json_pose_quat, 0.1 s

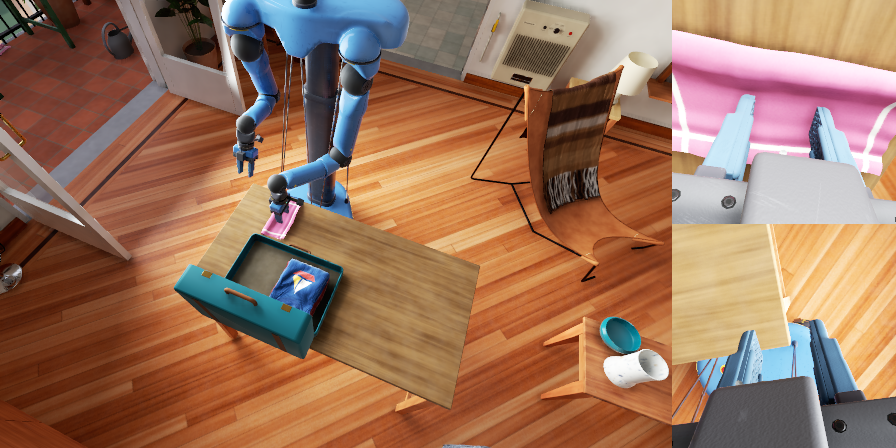R 306 -181 106, 34 0 -94, 0 -100 0, 41. L 397 40 21, 0 0 -100, -100 0 0, 47. Base. Camera 1097 530 1310, -50 -17 -85, -39 92 4
{"right": {"position": [0.306, -0.181, 0.106], "rotation": [0.002, -0.985, 0.000, -0.174], "gripper": 0.041}, "left": {"position": [0.397, 0.040, 0.021], "rotation": [0.001, -0.707, 0.707, 0.002], "gripper": 0.047}, "base": [0.000, 0.000, 0.000]}

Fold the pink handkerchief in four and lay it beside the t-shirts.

{"left": {"position": [0.397, 0.040, 0.016]}}
